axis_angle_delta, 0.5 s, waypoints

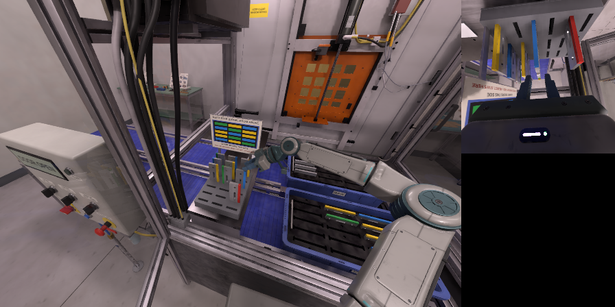R 554 256 1151, 4 76 -65, -100 6 0, 27. Base. Head 16 35. Camera 8 175 1614, 78 22 -58, 28 -96 0

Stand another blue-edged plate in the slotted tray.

position: 0.2 0.6 -5.3; rotation: 0.83 -0.54 -0.10 0.5
base: 0.0 0.0 0.0
head: -0.1 0.0
